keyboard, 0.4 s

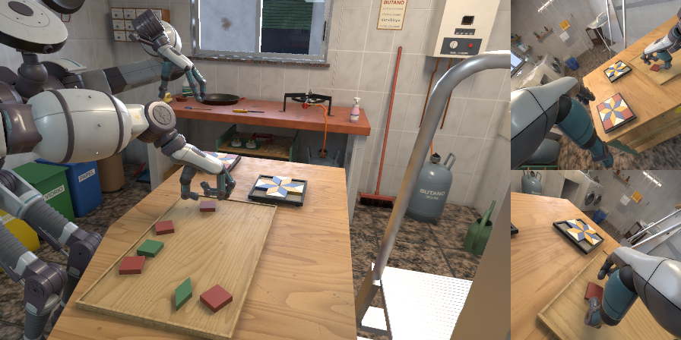R -113 415 770, 3 100 0, 100 -3 1, 28, tips 24 24 133, 25 92 136, 9 55 92. L -256 201 1145, 0 100 0, -97 0 22, 119, tips 22 14 152, 30 -130 154, 6 -130 154. Camera 445, 1 38 92, 100 -4 0

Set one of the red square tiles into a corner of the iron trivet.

R> f2
